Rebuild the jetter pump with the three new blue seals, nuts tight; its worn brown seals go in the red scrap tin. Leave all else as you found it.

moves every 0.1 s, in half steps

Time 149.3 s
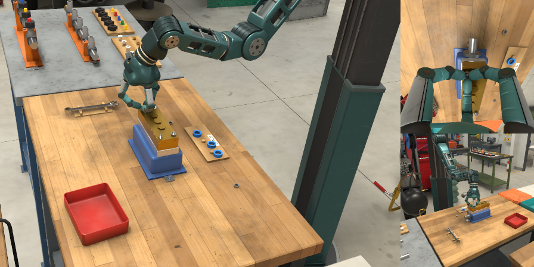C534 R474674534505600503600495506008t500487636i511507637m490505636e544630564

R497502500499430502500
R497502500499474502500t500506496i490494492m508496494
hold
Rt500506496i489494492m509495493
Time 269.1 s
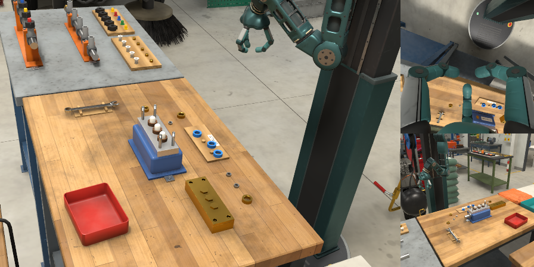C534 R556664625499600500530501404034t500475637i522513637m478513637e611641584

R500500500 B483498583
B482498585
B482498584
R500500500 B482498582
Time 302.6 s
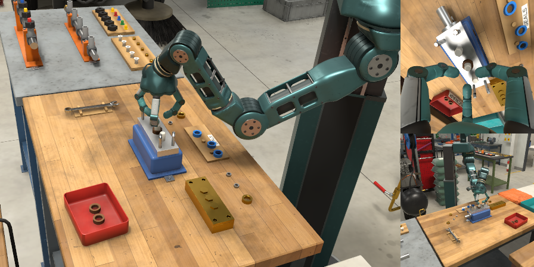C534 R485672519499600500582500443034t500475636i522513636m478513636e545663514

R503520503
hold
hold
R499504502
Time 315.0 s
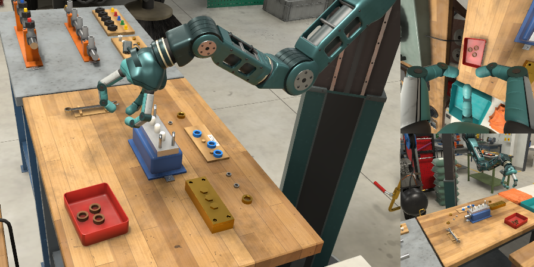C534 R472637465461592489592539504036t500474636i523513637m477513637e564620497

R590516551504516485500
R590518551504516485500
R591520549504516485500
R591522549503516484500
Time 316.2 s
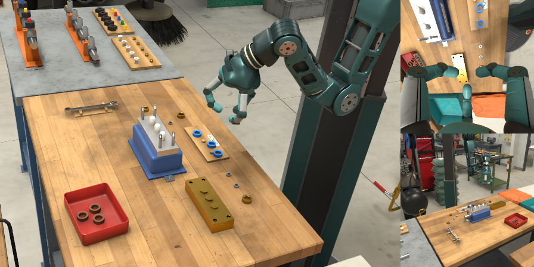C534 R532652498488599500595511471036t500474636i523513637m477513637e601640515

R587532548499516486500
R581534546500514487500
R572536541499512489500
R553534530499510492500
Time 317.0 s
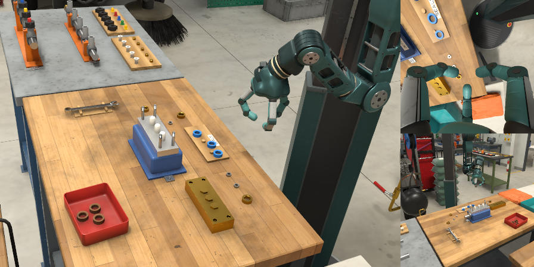C534 R555663510500600500591500459036t500474636i523513637m477513637e622641524

hold
B499500501
B496500507
B490500517
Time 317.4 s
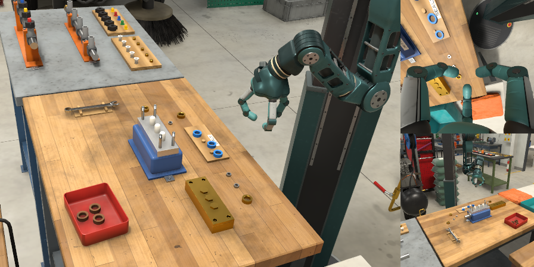C534 R555663510500600500591500459036t500474636i523513637m477513637e622641525

B482500529
B476499540
B470499549
B465498556
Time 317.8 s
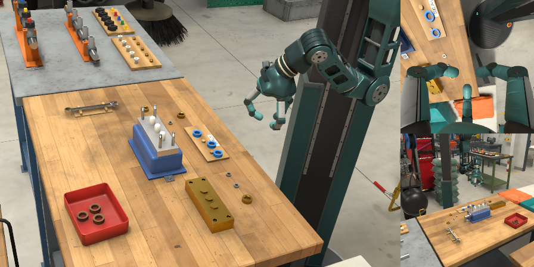C534 R560663513500600500595500470036t500474636i523513637m477513637e625641535

B461498563
R500500500 B457497570
B454497574
B453497576
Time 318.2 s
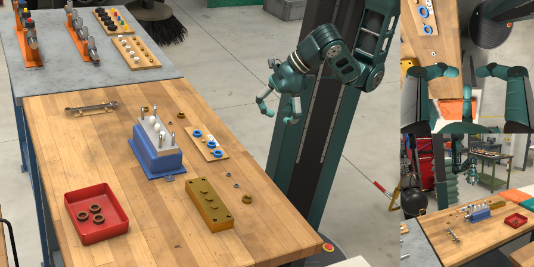C534 R568663520500600500600500491036t500474636i523513637m477513637e628641555

B452496578
B451496578
B452496575
B455497572
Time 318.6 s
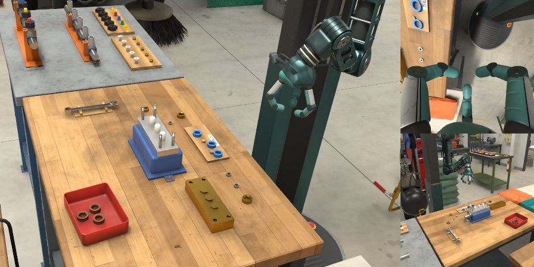C534 R576663530500600500599500515036t500474636i523513637m477513637e625641578

B458497567
B461497562
B465498555
B471498546
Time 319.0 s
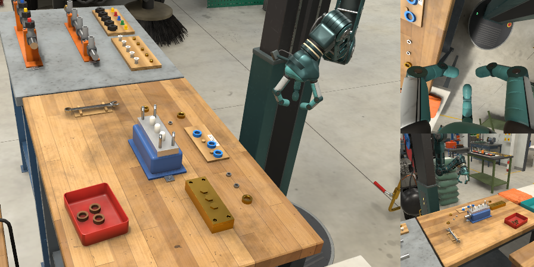C534 R580663539500600500594500533036t500474636i523513637m477513637e619641596

B477498537
B483499527
R501502496 B489499516
R500502497
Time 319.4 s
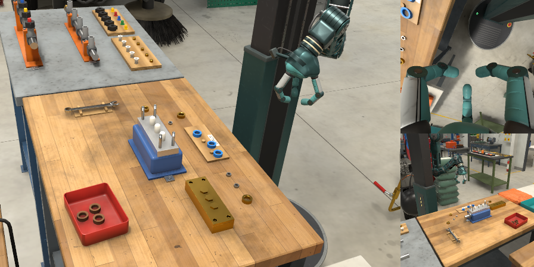C534 R581663544500600499591500542036t500474636i523513637m477513637e615641604

R500500497 B500499498
B501499490
R501500498 B501499482
B501499474
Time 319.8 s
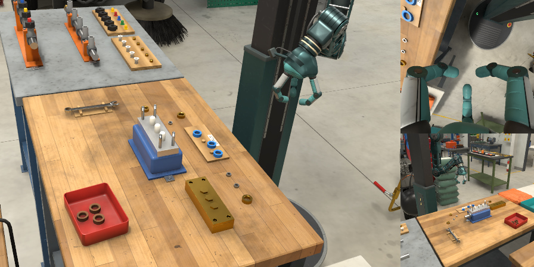C534 R579663544500600500592500539036t500474636i523513637m477513637e615641603

B500499466
B500499458
B501499450
R500500500 B501499445
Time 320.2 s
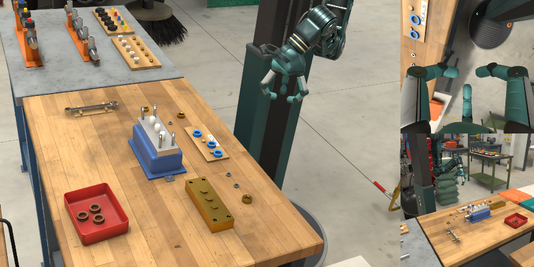C534 R571663547500600500596500527036t500474636i523513637m477513637e614641601

B501499440
B501499434
B501499429
R497500500 B501499426
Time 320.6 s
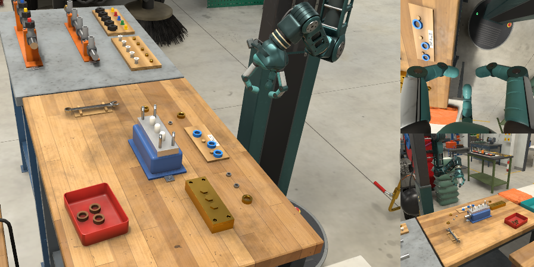C534 R559663553500600500600500508036t500474636i523513637m477513637e612641598

R499500502500502500500 B501499423
B501499421
B501499419
B501499418
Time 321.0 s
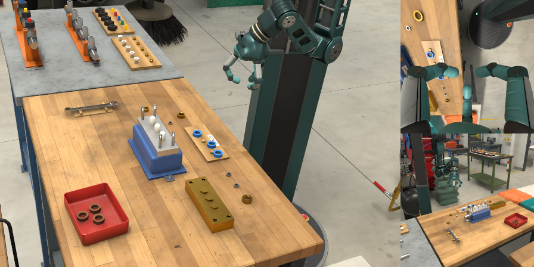C534 R546663565500600500598500482036t500474636i523513637m477513637e608641595

B501499418
B501499419
B501499420
B500499423
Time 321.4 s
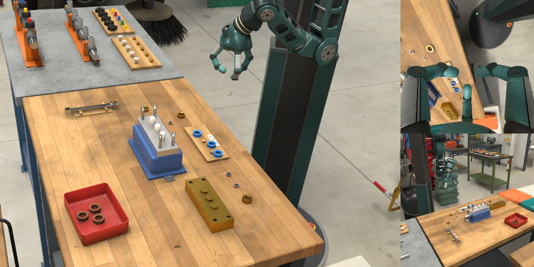C534 R536664579500600500591500459036t500474636i523513637m477513637e604641593

B500498426
B500498429
B501498434
B500498440
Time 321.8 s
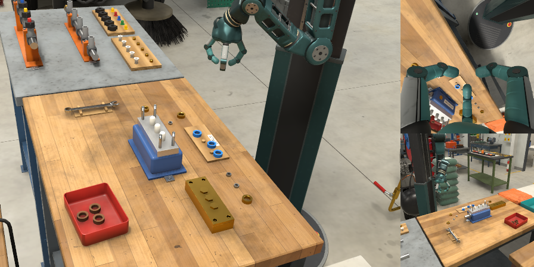C534 R531663593500600500580500440036t500474636i523513637m477513637e600641592

B500498446
B500498451
R500500500 B500498458
B500498466
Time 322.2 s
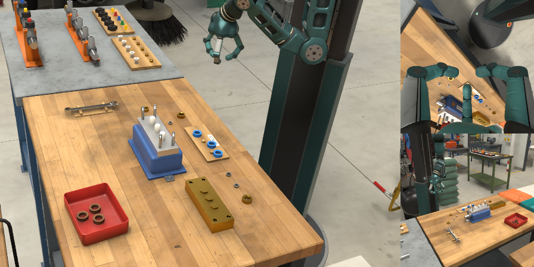C534 R529664603500600500570500428036t500474636i523513637m477513637e597641592

B499498473
B499498481
R501500498500498500500 B499498488
hold
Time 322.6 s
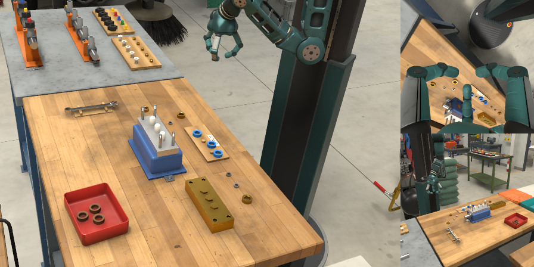C534 R528664607500600500566500425036t500474636i523513637m477513637e596641592

hold
R496496483500496500500 B500500500
R492496465500492500500
R486508442500488500500
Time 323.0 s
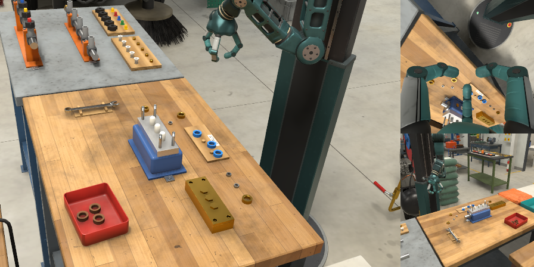C534 R528663604500600500568500427036t500474636i523513637m477513637e595641592

R481524425500484500500
R481532417500482500500
R479538415500482500500
R479542415497482500500
